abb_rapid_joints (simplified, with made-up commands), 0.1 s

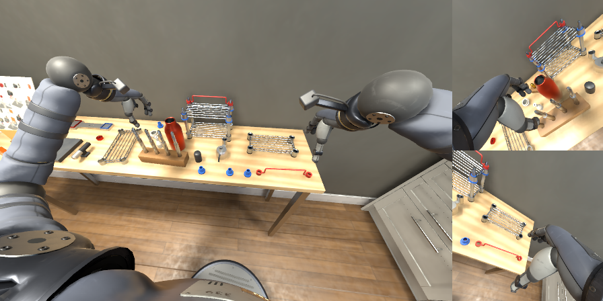R joints 90 47 -69 125 -115 97 -108, 486 -150 270, 0 0 -100, 100 0 0, 96, tips 15 -12 123, 21 106 124, 4 106 125, -13 107 122, -28 104 102. L joints 29 64 2 111 64 -91 18, 503 426 249, 4 -1 -100, -100 0 -4, 54, tips 15 -13 124, 24 -81 125, 6 -83 125, -10 -40 66, -21 -39 60. Torso joints 725. Camera 127 19 575, 66 16 -74, 24 -97 0
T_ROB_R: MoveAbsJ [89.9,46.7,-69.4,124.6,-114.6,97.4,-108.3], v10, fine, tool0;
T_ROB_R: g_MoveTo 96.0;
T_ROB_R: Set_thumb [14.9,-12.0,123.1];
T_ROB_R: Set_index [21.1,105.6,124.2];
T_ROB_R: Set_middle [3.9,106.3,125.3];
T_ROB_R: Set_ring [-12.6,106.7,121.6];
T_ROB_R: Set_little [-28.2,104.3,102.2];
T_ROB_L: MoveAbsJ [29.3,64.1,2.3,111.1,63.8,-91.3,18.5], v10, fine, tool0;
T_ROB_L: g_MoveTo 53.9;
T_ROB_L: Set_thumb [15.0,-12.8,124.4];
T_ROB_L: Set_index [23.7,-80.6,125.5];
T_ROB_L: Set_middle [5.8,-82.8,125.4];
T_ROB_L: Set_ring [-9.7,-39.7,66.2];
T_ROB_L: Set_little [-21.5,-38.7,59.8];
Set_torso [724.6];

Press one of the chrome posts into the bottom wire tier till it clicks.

T_ROB_R: MoveAbsJ [89.9,46.7,-69.4,124.6,-114.7,97.3,-108.3], v10, fine, tool0;
T_ROB_L: MoveAbsJ [22.7,66.2,9.9,105.9,66.2,-87.7,11.7], v400, fine, tool0;
T_ROB_L: g_MoveTo 33.9;
T_ROB_L: Set_thumb [15.0,-22.8,124.4];
T_ROB_L: Set_index [23.7,-68.6,125.5];
T_ROB_L: Set_middle [5.8,-70.8,125.4];
T_ROB_L: Set_ring [-9.8,-39.7,66.0];
T_ROB_L: Set_little [-21.3,-38.7,59.8];
